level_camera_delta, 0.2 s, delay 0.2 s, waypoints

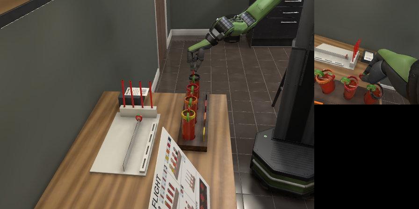R 130 580 1176, -17 94 -28, -95 -8 29, 0, tips 15 35 125, 17 51 126, 7 44 66, -10 42 58. Base. Camera 1644, -3 55 84, 100 6 0

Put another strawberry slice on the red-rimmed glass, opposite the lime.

R496540486498496496501t502509498i501497498m500499500r500499501 B499500500
